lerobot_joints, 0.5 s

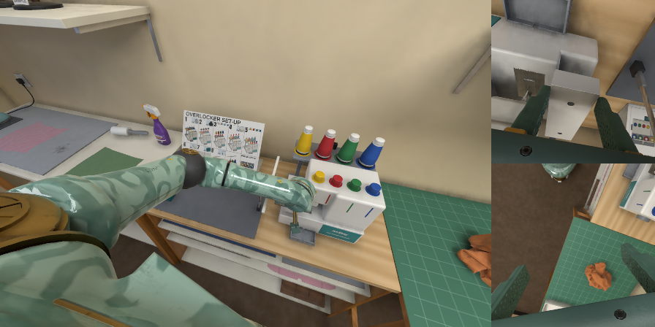R joints 159 55 -119 101 -107 143 -149, 339 -321 659, 1 0 -100, 70 71 0, 110. L joints 62 19 -91 83 60 -87 113, 515 85 145, 44 9 -89, -20 98 0, 54. Torso joints 451. Base. Head 30 45. Camera 104 40 731, 62 35 -70, 50 -87 0
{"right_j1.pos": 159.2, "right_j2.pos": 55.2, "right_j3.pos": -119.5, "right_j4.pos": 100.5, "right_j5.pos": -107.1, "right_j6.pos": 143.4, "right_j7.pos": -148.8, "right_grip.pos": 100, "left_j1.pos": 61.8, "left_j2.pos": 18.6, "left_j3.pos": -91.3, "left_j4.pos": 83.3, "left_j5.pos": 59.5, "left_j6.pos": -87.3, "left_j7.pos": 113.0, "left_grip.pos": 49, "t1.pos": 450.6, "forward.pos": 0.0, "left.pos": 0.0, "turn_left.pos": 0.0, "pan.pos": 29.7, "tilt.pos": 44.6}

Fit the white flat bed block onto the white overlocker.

{"right_j1.pos": 159.2, "right_j2.pos": 55.2, "right_j3.pos": -119.5, "right_j4.pos": 100.5, "right_j5.pos": -107.1, "right_j6.pos": 143.4, "right_j7.pos": -148.8, "right_grip.pos": 100, "left_j1.pos": 61.5, "left_j2.pos": 18.8, "left_j3.pos": -91.4, "left_j4.pos": 83.5, "left_j5.pos": 58.7, "left_j6.pos": -87.2, "left_j7.pos": 113.2, "left_grip.pos": 40, "t1.pos": 450.6, "forward.pos": 0.0, "left.pos": 0.0, "turn_left.pos": 0.0, "pan.pos": 29.7, "tilt.pos": 44.6}
